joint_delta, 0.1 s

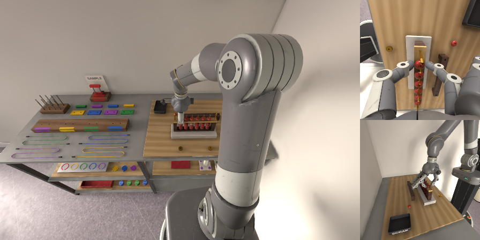R joints 10 18 20 111 -24 57 7, 557 57 160, 6 -1 -100, 99 -14 6, 27, tips 0 -26 176, 30 125 157, 0 24 178, -30 123 159. Torso joints 757. Base. Camera 17 145 773, 65 -10 -76, -15 -99 0

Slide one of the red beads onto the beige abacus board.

R500500500500500499500495t500504500i500500499m500496500r500501498 B500500500
